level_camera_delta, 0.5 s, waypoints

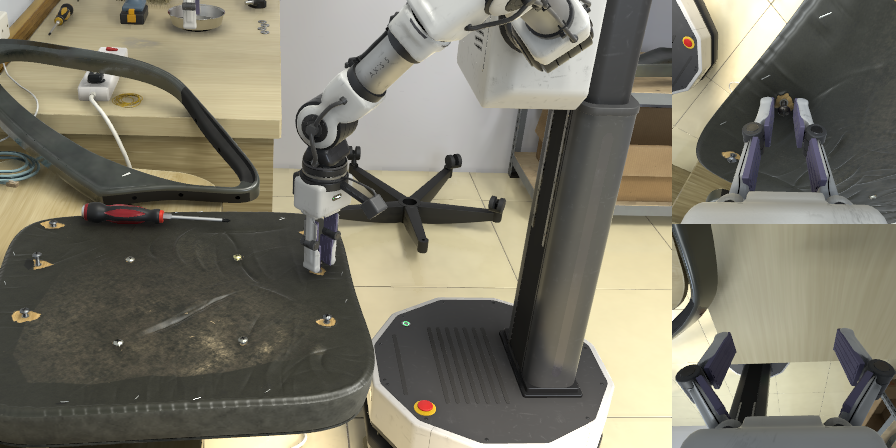R -274 528 1796, 0 100 0, -6 0 100, 96. L 11 668 1098, 0 100 0, -68 0 -74, 20. Camera 767, 3 49 87, 100 -5 0

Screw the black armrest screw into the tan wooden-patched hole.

R500500500500500500500 L500500500500587500484
